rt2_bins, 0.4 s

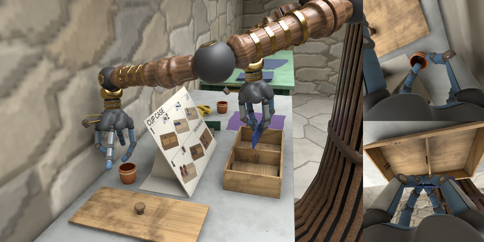R 317 164 175, -16 2 -99, -88 -46 13, 7, tips 0 -14 177, 12 -2 177, -1 13 177, -13 1 177. L 818 315 99, -5 20 -98, 98 21 -1, 26, tips 0 23 179, 146 0 158, 0 -23 179, -146 0 158. Base. Camera 420 1217 624, 16 -91 -38, -99 -16 -3

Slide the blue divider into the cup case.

0 137 179 109 130 131 156 255 128 128 128 128 129 129 129 128 129 128 127 129 128 128 128 128 128 128 221 128 128 128 128 128 128 128 128 128 128 128 128 128 128 128
